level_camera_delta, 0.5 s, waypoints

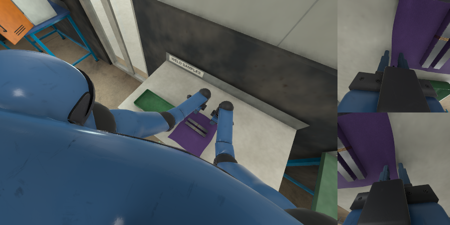R 329 841 326, 0 100 0, 63 0 78, 27. L 217 841 415, 0 100 0, -63 0 -78, 27. Base. Camera 861, 0 90 43, 100 0 0

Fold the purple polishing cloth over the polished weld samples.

R500515499500500501500 L499514499500500501500 B500500501
